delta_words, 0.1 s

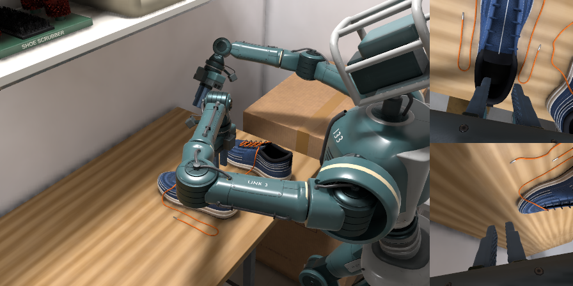R -78 720 1265, -43 80 -43, 61 -10 -79, 14. L -8 756 962, -1 100 -1, 55 1 83, 33. Base. Camera 919, -2 57 82, 100 3 0

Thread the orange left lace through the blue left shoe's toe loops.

R right 0 L left 5 up 19 away 42 tipaway 0 open 4 B500500500
